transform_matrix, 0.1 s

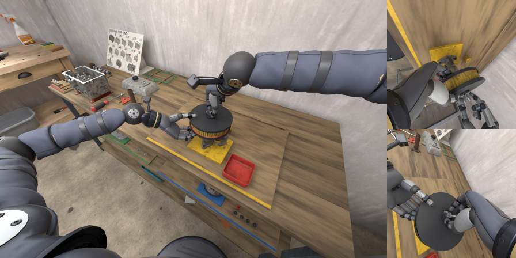R 543 54 208, 0 0 -100, 90 44 0, 12, tips 16 27 123, 16 65 124, 6 44 73, -10 40 65, -21 39 59. L 521 109 163, 33 -93 17, -6 16 99, 42, tips 15 -19 124, 21 -76 125, 4 -76 125, -12 -75 122, -28 -72 109. Base. Camera 129 19 539, 67 17 -72, 24 -97 0
right matrix: -0.439 0.899 -0.003 0.543 0.899 0.439 -0.004 0.054 -0.003 -0.004 -1.000 0.208; gripper: 0.012; thumb: 0.016 0.027 0.123; index: 0.016 0.065 0.124; middle: 0.006 0.044 0.073; ring: -0.010 0.040 0.065; little: -0.021 0.039 0.059
left matrix: 0.941 -0.063 0.332 0.521 0.338 0.160 -0.928 0.109 0.005 0.985 0.172 0.163; gripper: 0.042; thumb: 0.015 -0.019 0.124; index: 0.021 -0.076 0.125; middle: 0.004 -0.076 0.125; ring: -0.012 -0.075 0.122; little: -0.028 -0.072 0.109
base: 0.000 0.000 0.000

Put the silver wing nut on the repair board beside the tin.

right matrix: -0.438 0.899 -0.002 0.543 0.899 0.438 -0.004 0.053 -0.003 -0.004 -1.000 0.209; gripper: 0.017; thumb: 0.015 0.024 0.124; index: 0.015 0.069 0.125; middle: 0.006 0.044 0.074; ring: -0.010 0.040 0.066; little: -0.021 0.040 0.060
left matrix: 0.941 -0.063 0.332 0.521 0.338 0.163 -0.927 0.109 0.004 0.985 0.175 0.163; gripper: 0.027; thumb: 0.014 -0.040 0.119; index: 0.021 -0.063 0.123; middle: 0.004 -0.068 0.123; ring: -0.012 -0.072 0.121; little: -0.027 -0.070 0.109
